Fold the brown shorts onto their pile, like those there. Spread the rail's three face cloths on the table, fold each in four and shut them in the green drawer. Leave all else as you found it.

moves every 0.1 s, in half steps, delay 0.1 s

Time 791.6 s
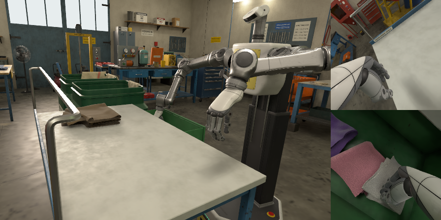C516 R498652658539588526426547451000t518545634i525554636m506553635r489553631e543531698 L550565418521597515579475556030t515472635i524427635m507427635r489426631e650498419

R502506500t502516494i498489496
R502506500t501516494m500496498
R502506502t501516494
R502506502t502516494
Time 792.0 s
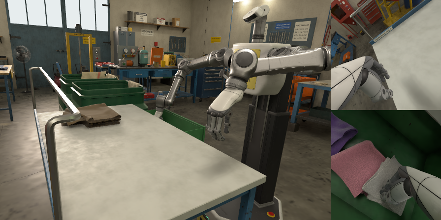C516 R498653658539588526427547451000t518545634i526553635m506552635r489551631e543532697 L550565417521597515579475556030t515472635i524427635m507427635r489426631e650498419

R502506500t502516494
R502506500t502516494i496490496
Rt502517494
Rt502517494
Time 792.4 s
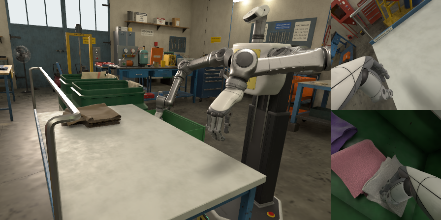C516 R498654658539588526426547451000t518545634i525553635m506551634r489551631e543533697 L550565417521597515579475556030t515472635i524427635m507427635r489426631e650498419

R502498500t502517494
Rt502517493
R502500502t502517493
Rt502517493
Rt502517493
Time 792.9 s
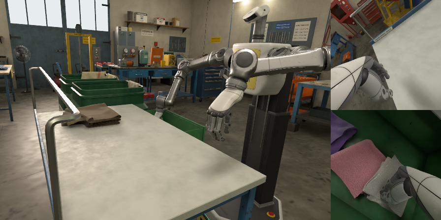C516 R498654658539588526426547451000t518545634i524553635m506551634r489551631e543533697 L550565417521597515579475556030t515472635i524427635m507427635r489426631e650498419

Rt502517493
Rt502517493
Rt502517493
R502502504t502517494
R504502504t502517494
Rt502517494
R504502504t502517493
R504502504t502517493
